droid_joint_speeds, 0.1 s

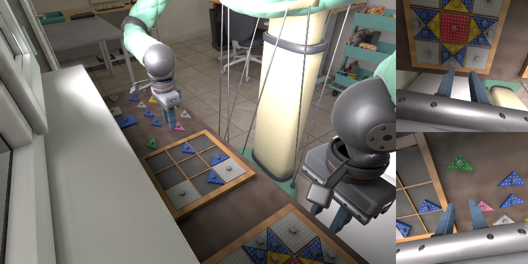R joints 44 18 -85 111 44 -95 82, 481 134 73, 1 0 -100, 11 -99 0, 28. L joints -15 108 -42 123 68 -33 41, 362 629 131, 0 0 -100, 0 -100 0, 28. Torso joints 853. Base. Camera 636 751 502, -30 -74 -60, -90 42 -7

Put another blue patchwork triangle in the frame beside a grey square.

[0.26, 0.43, -0.27, 0.16, 0.16, 0.34, -1.35, 0.74, 0.00, 0.00, 0.00, -0.01, 0.01, 0.01, -0.01, 0.74, 0.000, 0.000, 0.000, 0.00]
